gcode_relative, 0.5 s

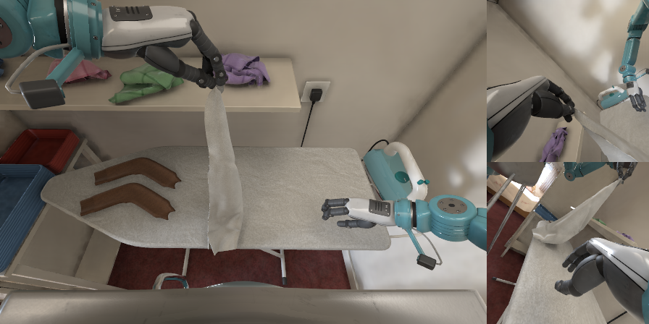R 303 -236 983, 14 36 -92, 34 86 39, 31, tips 15 24 125, 21 70 126, 4 70 125. L 381 52 1332, 19 -44 -88, -34 81 -48, 0, tips 15 -52 123, 21 -63 126, 5 -39 120. Base. Head 0 54. Camera 97 0 1526, 58 0 -81, 0 -100 0

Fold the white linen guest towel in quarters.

T1 G91 G1 X0.1 Y-0.9 Z-1.0 A0.0 B0.0 C0.0 S30.9
T2 G91 G1 X0.0 Y-0.5 Z13.0
